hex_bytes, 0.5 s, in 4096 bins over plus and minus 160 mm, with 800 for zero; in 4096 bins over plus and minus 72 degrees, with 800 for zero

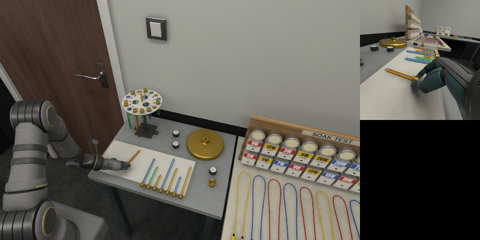R -227 828 576, 40 76 51, 87 -14 -47, 3, tips 15 28 104, 14 51 105, 5 36 55. Base. Camera 847, 1 69 72, 100 -1 0

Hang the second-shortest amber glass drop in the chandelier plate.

85880C79D800800800FFF800800800800800800800800800800800800
